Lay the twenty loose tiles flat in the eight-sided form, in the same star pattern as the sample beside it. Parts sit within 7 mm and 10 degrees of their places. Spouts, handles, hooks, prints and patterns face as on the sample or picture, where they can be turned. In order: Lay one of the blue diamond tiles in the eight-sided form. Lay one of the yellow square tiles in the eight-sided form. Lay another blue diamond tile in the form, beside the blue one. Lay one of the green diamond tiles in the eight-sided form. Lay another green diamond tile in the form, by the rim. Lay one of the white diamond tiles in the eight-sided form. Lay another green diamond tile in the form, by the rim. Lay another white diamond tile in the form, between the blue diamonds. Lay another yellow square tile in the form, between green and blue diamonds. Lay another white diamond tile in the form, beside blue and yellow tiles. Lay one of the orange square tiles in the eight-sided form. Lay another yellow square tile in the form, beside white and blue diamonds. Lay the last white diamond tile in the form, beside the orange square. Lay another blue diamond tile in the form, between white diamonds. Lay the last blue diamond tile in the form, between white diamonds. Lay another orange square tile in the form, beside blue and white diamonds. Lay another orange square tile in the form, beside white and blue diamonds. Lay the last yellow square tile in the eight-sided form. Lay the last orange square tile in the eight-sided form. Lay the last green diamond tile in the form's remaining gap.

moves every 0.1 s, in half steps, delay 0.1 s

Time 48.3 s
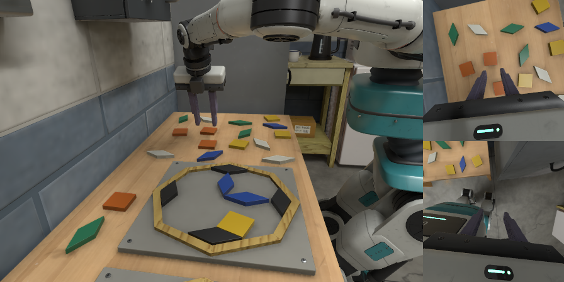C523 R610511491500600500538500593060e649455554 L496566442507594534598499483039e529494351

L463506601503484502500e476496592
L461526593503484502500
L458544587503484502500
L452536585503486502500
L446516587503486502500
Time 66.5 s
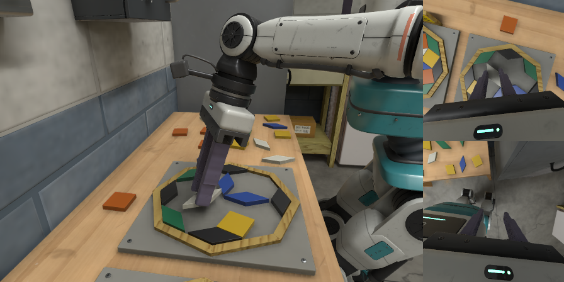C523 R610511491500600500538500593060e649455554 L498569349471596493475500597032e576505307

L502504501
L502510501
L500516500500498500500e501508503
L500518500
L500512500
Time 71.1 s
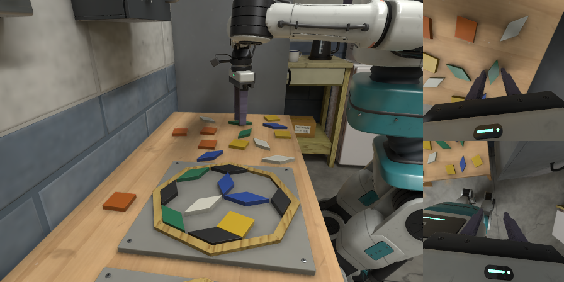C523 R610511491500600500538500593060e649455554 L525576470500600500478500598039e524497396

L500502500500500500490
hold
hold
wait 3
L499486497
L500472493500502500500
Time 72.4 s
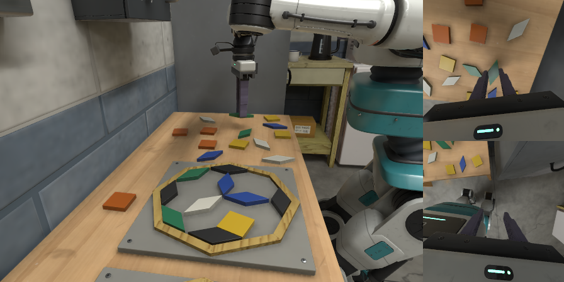C523 R610511491500600500538500593060e649455554 L525566460500600500487500599032e523492385

L506496392498522499500e513494396
L506500392498522499500
L506500392498522499500
L505502389498522499500
L504502391498522499500
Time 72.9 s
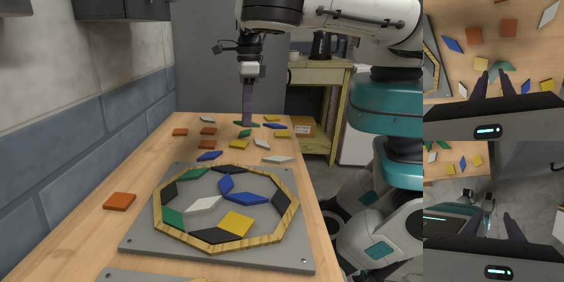C523 R610511491500600500538500593060e649455554 L527564431499600501508499600032e528492355

L506500392498520499500
L506500392498520499500
L506500392498522499500
L504500391498522499500
L504500391498522499500
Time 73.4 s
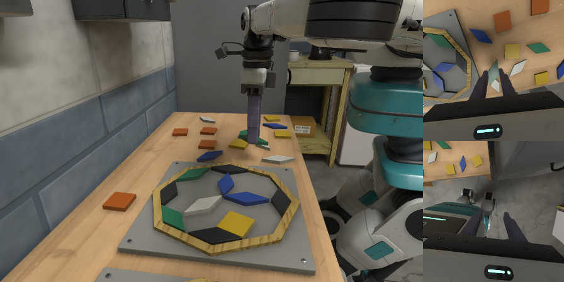C523 R610511491500600500538500593060e649455554 L528565401500600501528499596032e544497327

L505504394498522499500
L505512408498522499500
L504518426497520501500
L501520452497516501500
L501520475500512500500
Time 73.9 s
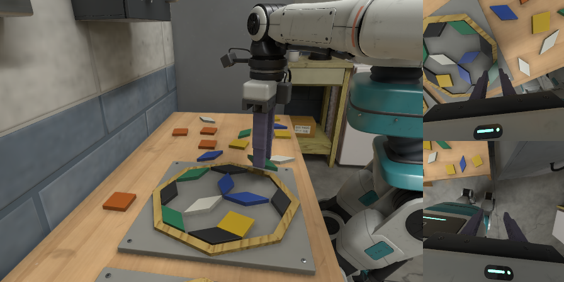C523 R610511491500600500538500593060e649455554 L529567375500600500546500589032e568503310

L499512490
hold
L500500500
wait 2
L500504500
L499508502
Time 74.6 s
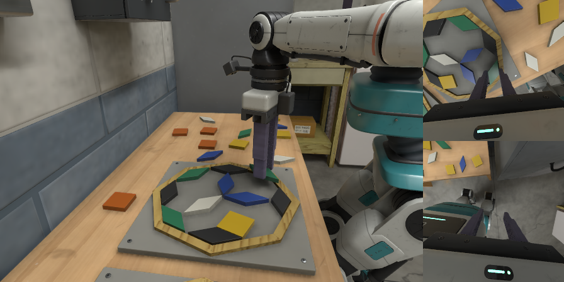C523 R610511491500600500538500593060e649455554 L529570371500600500551500586032e571503309

L499512502
L500514500
L502512501
L502506501500500500505
L502502501
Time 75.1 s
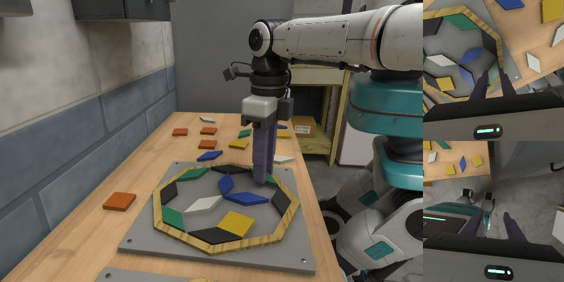C523 R610511491500600500538500593060e649455554 L529573372500600500551500586032e571503309

hold
hold
hold
hold
L502488504
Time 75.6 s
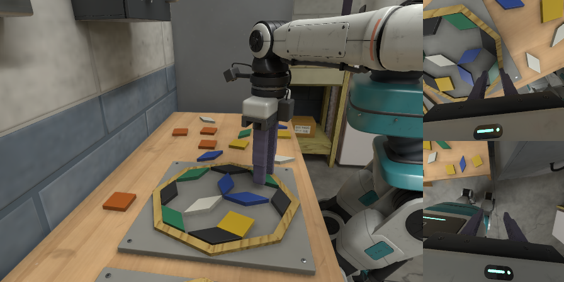C523 R610511491500600500538500593060e649455554 L530573372500600500551500586037e571503309

L506478513
L518478536500496500503
L529484561500490500505
L540492582500488500500
Re500500500 L547500590500488500503e420478548
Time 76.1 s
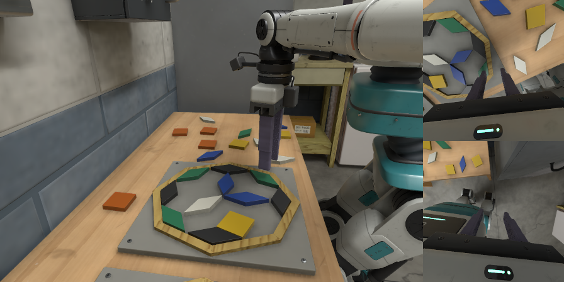C523 R610511491500600500538500593060e649455554 L534568382500600500547500588042e566502311

L542512583500488500500
L533522566500486500500
L522528541501488498500
L509524519
L503514506503496499500
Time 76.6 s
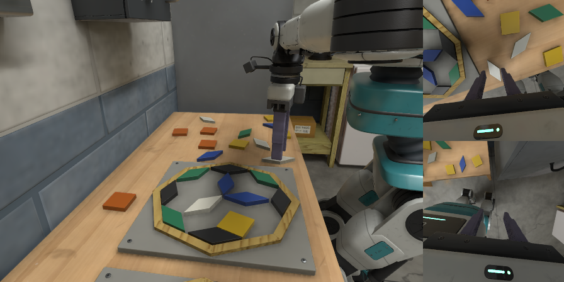C523 R610511491500600500538500593060e649455554 L543573399500600499537501593045e547499324

hold
L500500500500500500500
hold
hold
L500504500
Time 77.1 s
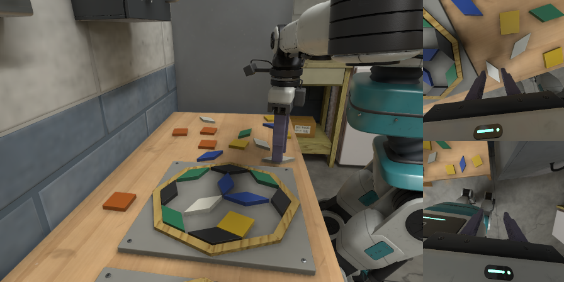C523 R610511491500600500538500593060e649455554 L543574399500600500536500593045e547499325

L500510500500500500494
L500510500
L500506500
hold
L500502500
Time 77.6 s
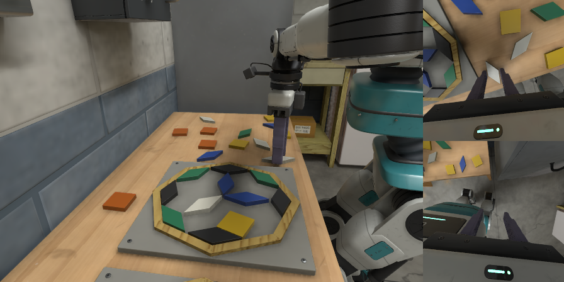C523 R610511491500600500538500593060e649455554 L543576399500600500536500593039e546500325

L500500500500500500491
L500500500
hold
hold
L500488500
L498476496500498500500
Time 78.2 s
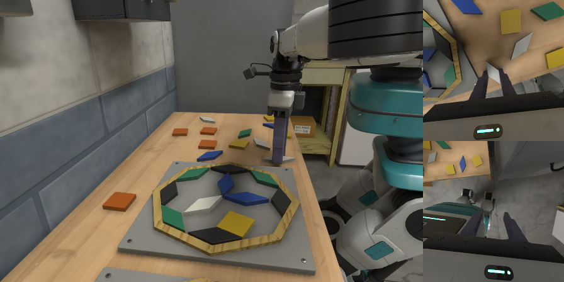C523 R610511491500600500538500593060e649455554 L543576399500600500536500593032e546500325

L486464480500490500500
L473460463500480500500
L461468444500472500500
L452480432500470500500
L446490426500468500500
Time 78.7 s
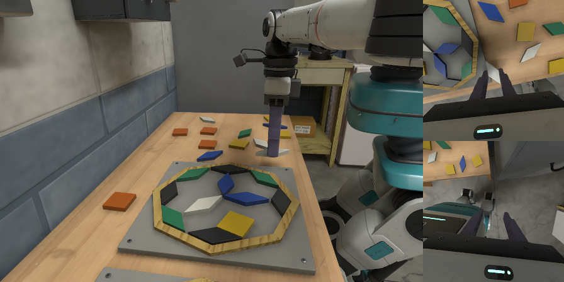C523 R610511491500600500538500593060e649455554 L537567390500600500521500598032e554499318

L445496424500468500500
L447500425497470501500
L449504426497470501500
L453508435499468502500
L460510446499470502500
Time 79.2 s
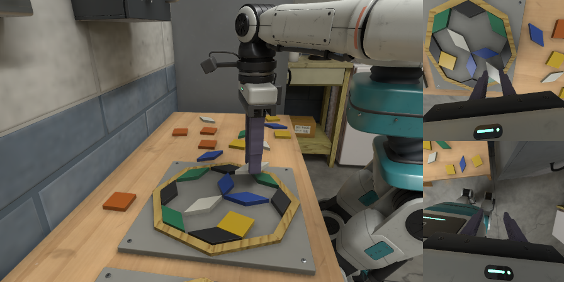C523 R610511491500600500538500593060e649455554 L522567370500600500491500600032e567502311

L473512463499476502500
L486512480498484499500
L495508492498492499500
hold
L500500500499500502500
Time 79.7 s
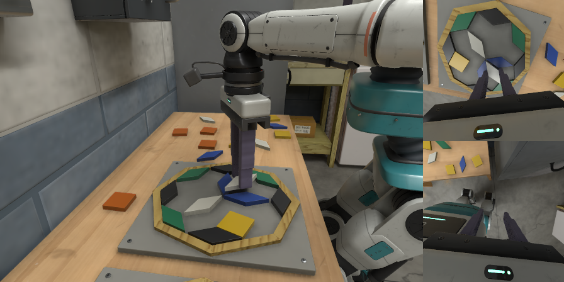C523 R610511491500600500538500593060e649455554 L517570363501600500475500597032e570503310

hold
hold
L500504500
L500508500
L500510500
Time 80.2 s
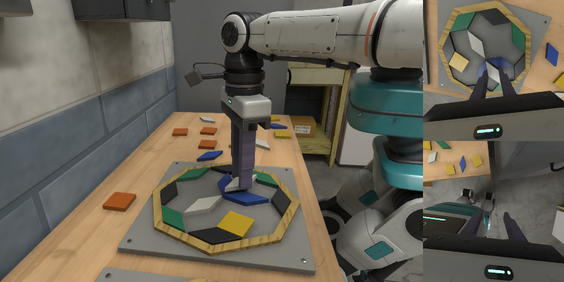C523 R610511491500600500538500593060e649455554 L517570363500600499475501597032e570503309

L500510500
L498508499
L498506499500500500505
hold
hold
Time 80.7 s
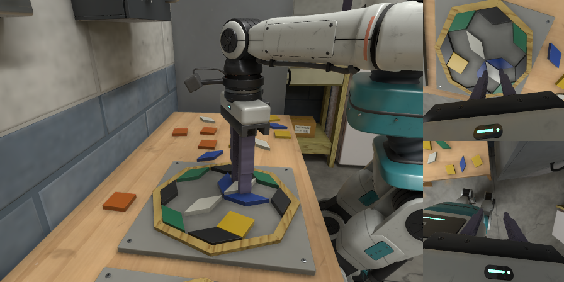C523 R610511491500600500538500593060e649455554 L517572363500600499475501597032e570503310

hold
hold
hold
L501486503
L502474508502500501507
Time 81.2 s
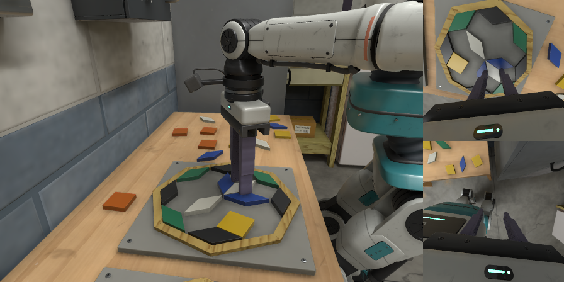C523 R610511491500600500538500593060e649455554 L517572363500600499475501597037e570503310

L510472534
L519476562500500500508
L527484588
Re498500499 L532492600500502500508e434480538
L533498605501502498500
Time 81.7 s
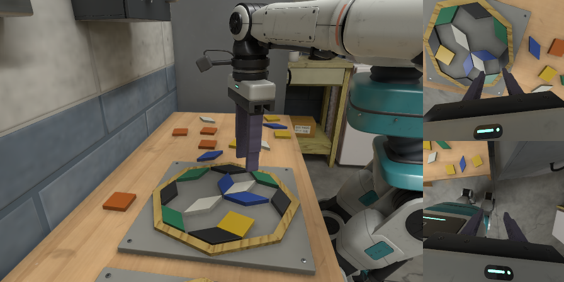C523 R610511491500600500538500593060e649455554 L522566378499600500475500597059e563502313

L533498605501502498500
L535500606
L533500605500502500500
L533500605
L534500604503502499500e437480591
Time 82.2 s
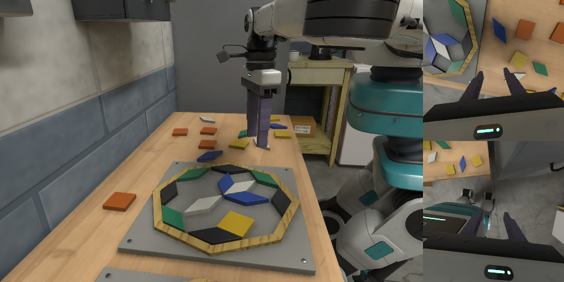C523 R610511491500600500538500593060e649455554 L531566407500600499477501597060e542496330

L531500604e445478597
L531500604502502501500
L533500605
L533500605503502499500
L534500604
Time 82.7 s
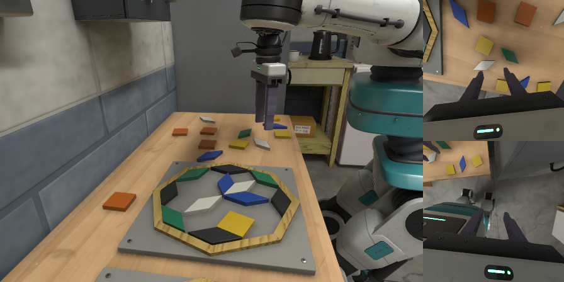C523 R610511491500600500538500593060e649455554 L540566435499600499479501598060e526491359

L534500604501502498500e489494614
L533498605502502501500e499490616
L533500605502502501500
L531504604
L531510602502502501500
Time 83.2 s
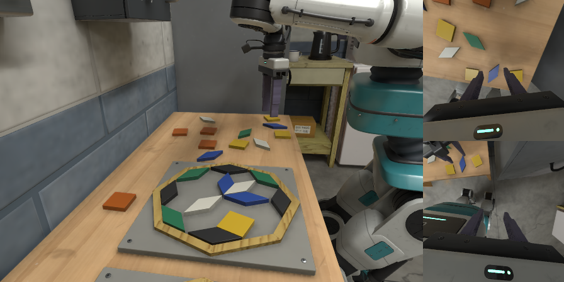C523 R610511491500600500538500593060e649455554 L549566464500600499480501598060e524490391

L526524585502504501500
L521536563
L509536536
L503528515
L500514504
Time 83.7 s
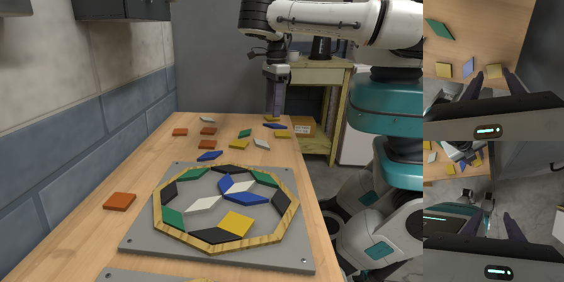C523 R610511491500600500538500593060e649455554 L554573481500600499482501598060e529494411

hold
L500500500
hold
L500502500
L500506500
L500512500500502500494
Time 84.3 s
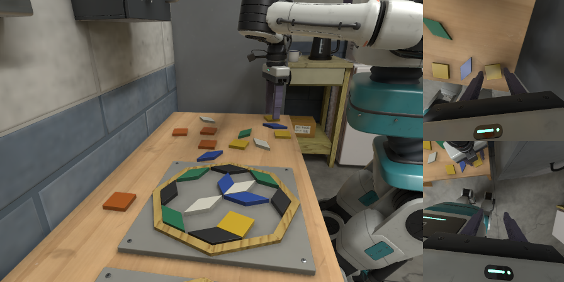C523 R610511491500600500538500593060e649455554 L554574481500600500482500598060e529495412

L500512500
hold
L500502500
L500500500500500500489
hold
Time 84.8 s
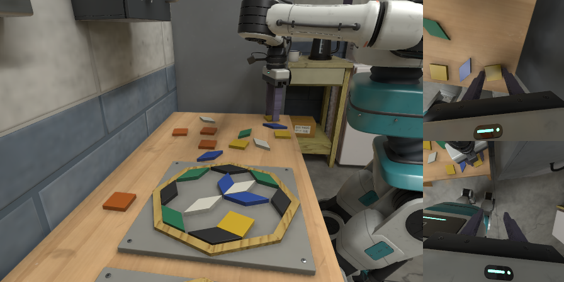C523 R610511491500600500538500593060e649455554 L554576481500600500483500598046e529496412

hold
hold
L500486500
L498472496
L489458480500504500500
L479452457500510500500
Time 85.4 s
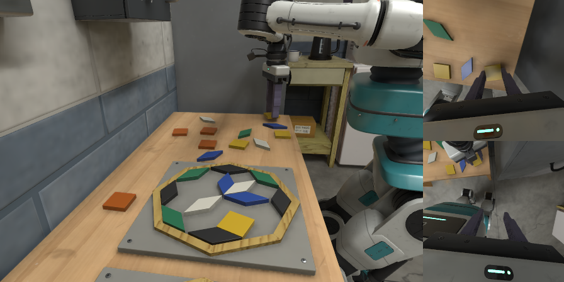C523 R610511491500600500538500593060e649455554 L554572481500600500483500599045e529495411

L468460432501516498500
L460474414498516499500
L456488409498516499500
L454496408500516500500
L454500405500518500500
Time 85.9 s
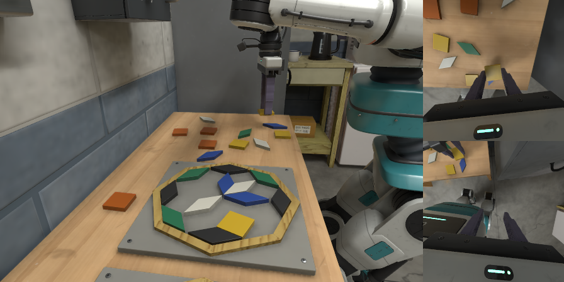C523 R610511491500600500538500593060e649455554 L544565460500600500497500600045e524490391

L455500404498518499500
L455500404498516499500e512498398
L455502406497516501500
L455500406497516501500
L454500405498516499500
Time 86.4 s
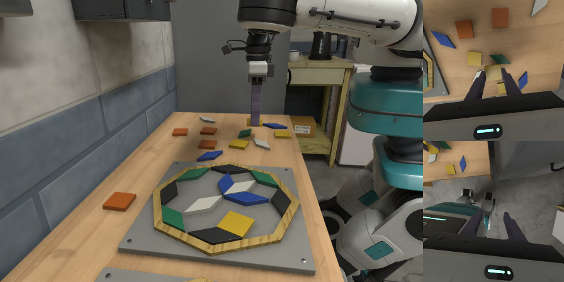C523 R610511491500600500538500593060e649455554 L532565434500600500513500599045e526491362

L453500407500516500500
L455500406499518502500
L455500406499518502500
L454500405498516499500
L454500405498516499500
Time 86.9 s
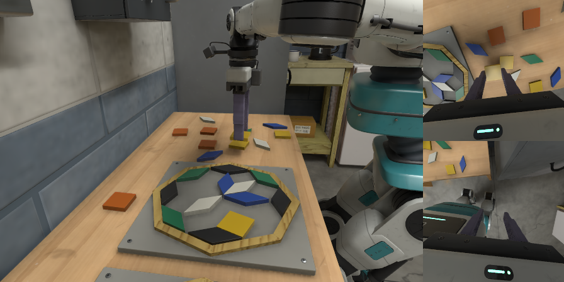C523 R610511491500600500538500593060e649455554 L519565409500600501528499596045e536495337

L454500405499516502500
L453500407499518502500
L456504409498518499500
L462512419498516499500
L469518435499516502500
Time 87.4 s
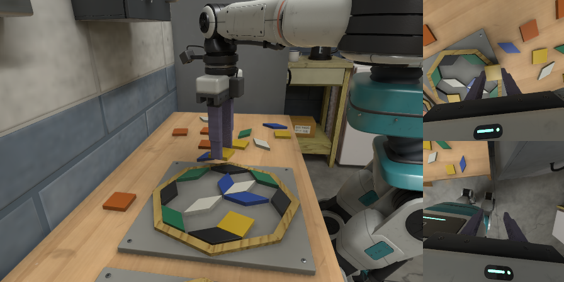C523 R610511491500600500538500593060e649455554 L507565383501600500543499590045e549499323

L479520457499514502500
L490518478499510502500
L495512492
hold
hold
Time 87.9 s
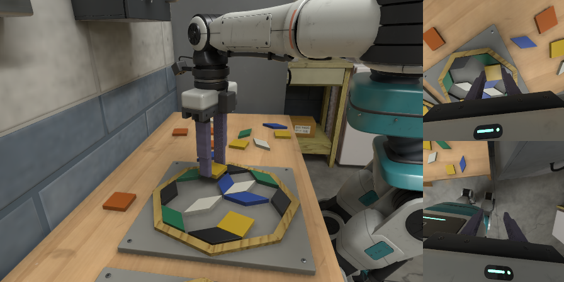C523 R610511491500600500538500593060e649455554 L503570375500600500551500586045e553501319

hold
L500502500
L500506500
L500510500
L502512501
L502508501
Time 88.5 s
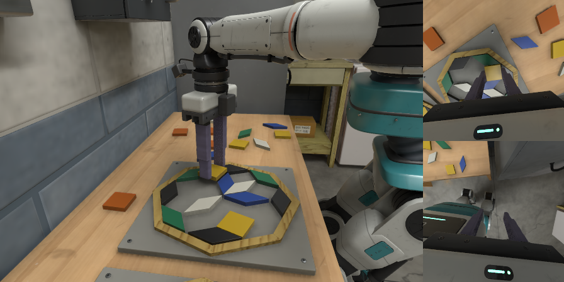C523 R610511491500600500538500593060e649455554 L503571375500600500551500586045e553501319

L501504503500500500505
hold
hold
L500500500
hold
